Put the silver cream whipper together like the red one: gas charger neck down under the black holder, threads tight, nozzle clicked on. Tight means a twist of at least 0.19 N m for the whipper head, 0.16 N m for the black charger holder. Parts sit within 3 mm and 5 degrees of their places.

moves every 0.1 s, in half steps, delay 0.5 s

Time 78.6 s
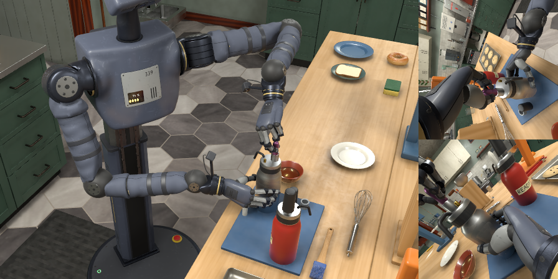C536 R546748529585518549550499413072t515506625i520596627m503591625r487591622l472592608e412752538 L549713532537589475555501583010t516467624i523442625m506441625r490457556l478458551e568670641

Li500488500r500501503l500501503
Lt499507500r500502506l501502506
Ll501501504
Lm501499500l500500503
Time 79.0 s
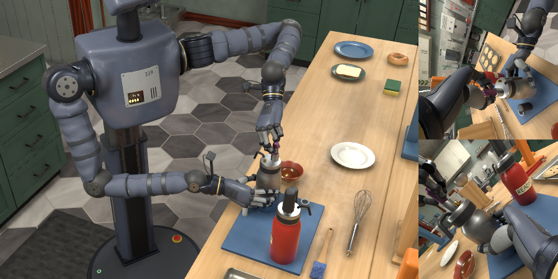C536 R546748529585518549550499413072t515506625i520596627m503591625r487591622l472592608e412752538 L549713531537589475555501583016t516470624i524439625m506438625r490457556l478458551e568670641

Rt502536494m501486498r501494500 Lr500500502l500500502
Lr500500502l500500502
Lr500500502
Lr500500502
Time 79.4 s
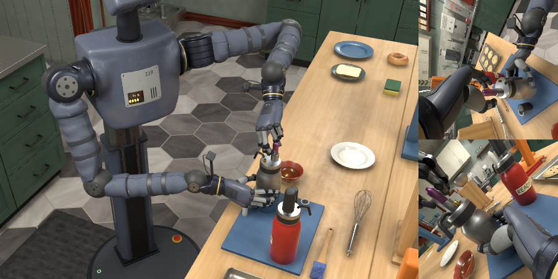C536 R546748529585518549550499413072t515506625i520596627m503591625r487591622l472592608e412752538 L549713531537589475555501583038t515480624i524427625m506427625r490459561l479460555e568670641

Ll501500501
hold
L498498503
L495490504
